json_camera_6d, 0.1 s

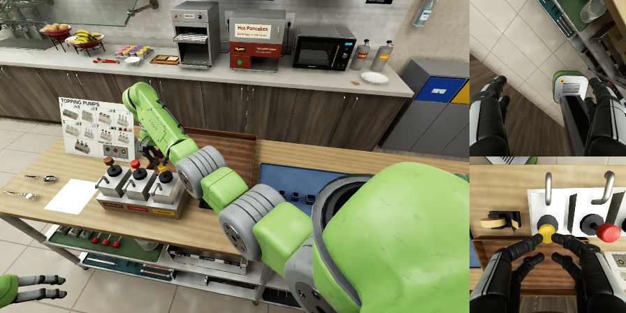R -272 10 774, 0 71 71, -99 -10 10, 12, tips 18 -14 146, 18 14 146, -18 14 146, -18 -14 146. L -511 368 500, 0 71 71, 82 -40 41, 126, tips 18 74 147, 18 -74 147, -18 -74 147, -18 74 147. Base. Head -35 45. Camera 804, 0 -71 -71
{"right": {"position": [-0.272, 0.010, 0.774], "rotation": [-0.140, 0.700, -0.700, -0.990, -0.099, 0.100], "gripper": 0.012, "thumb": [0.018, -0.014, 0.146], "index": [0.018, 0.014, 0.146], "middle": [-0.018, 0.014, 0.146], "ring": [-0.018, -0.014, 0.146]}, "left": {"position": [-0.511, 0.368, 0.500], "rotation": [-0.573, -0.581, 0.578, 0.820, -0.403, 0.407], "gripper": 0.126, "thumb": [0.018, 0.074, 0.147], "index": [0.018, -0.074, 0.147], "middle": [-0.018, -0.074, 0.147], "ring": [-0.018, 0.074, 0.147]}, "base": [0.000, 0.000, 0.000], "head": [-0.611, 0.785]}

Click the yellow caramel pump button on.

{"right": {"position": [-0.272, 0.015, 0.778], "rotation": [-0.140, 0.700, -0.700, -0.990, -0.098, 0.100], "gripper": 0.013, "thumb": [0.018, -0.015, 0.146], "index": [0.018, 0.014, 0.147], "middle": [-0.018, 0.015, 0.147], "ring": [-0.018, -0.014, 0.146]}, "left": {"position": [-0.511, 0.368, 0.500], "rotation": [-0.573, -0.581, 0.579, 0.820, -0.403, 0.407], "gripper": 0.126, "thumb": [0.018, 0.074, 0.147], "index": [0.018, -0.074, 0.147], "middle": [-0.018, -0.074, 0.147], "ring": [-0.018, 0.074, 0.147]}, "base": [0.000, 0.000, 0.000], "head": [-0.611, 0.785]}
